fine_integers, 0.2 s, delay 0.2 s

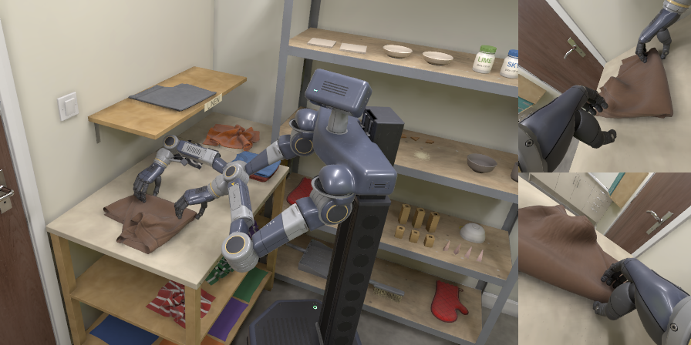R 677 -264 822, 14 17 -98, 64 74 22, 43, tips 15 18 124, 21 75 126, 4 76 125, -13 76 122, -27 79 110. L 505 -45 898, 24 -1 -97, -97 6 -24, 46, tips 15 -17 124, 21 -77 125, 4 -77 125, -13 -78 122, -27 -80 109. Base. Camera 446 1246 1837, -12 -85 -50, -99 10 7
67697,-26395,82153,10603,28630,3254,4282,1501,1778,12433,2084,7540,12560,416,7581,12511,-1264,7595,12173,-2748,7882,10957,50472,-4509,89819,-20282,21553,-2621,4570,1481,-1651,12428,2071,-7696,12498,431,-7746,12533,-1263,-7777,12210,-2733,-8028,10923,0,0,0

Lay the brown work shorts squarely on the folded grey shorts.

68065,-25952,82000,10597,28627,3269,2856,1511,2447,12436,2083,6618,12562,417,6790,12512,-1262,6773,12172,-2752,7348,10957,50494,-4512,89806,-20282,21554,-2615,4629,1455,-1607,12430,2069,-7702,12495,348,-7784,12536,-1264,-7759,12207,-2727,-8013,10925,16,17,1
